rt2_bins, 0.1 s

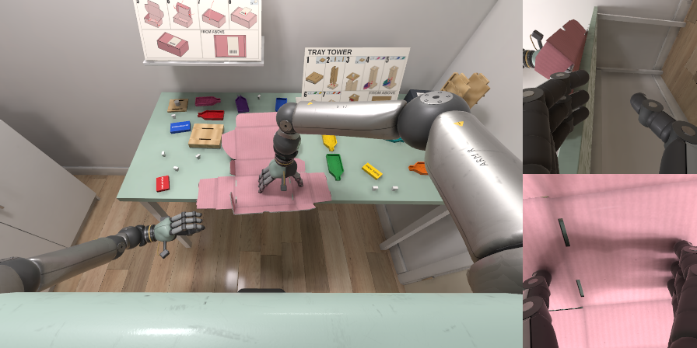R 541 -68 817, 0 0 -100, -4 100 0, 126, tips 0 -75 145, 23 74 147, 0 74 147, -23 74 146. L 413 229 740, 23 -97 -8, -2 7 -100, 45, tips 0 32 145, 23 -30 147, 0 -30 146, -23 -31 147. Base. Head 0 56. Camera 123 2 1504, 56 0 -83, 0 -100 0

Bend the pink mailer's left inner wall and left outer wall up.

0 128 128 128 128 128 128 19 128 127 127 128 128 128 128 128 128 128 128 128 135 127 128 128 128 128 165 128 128 128 128 128 128 128 128 128 128 128 128 128 128 128 128 128
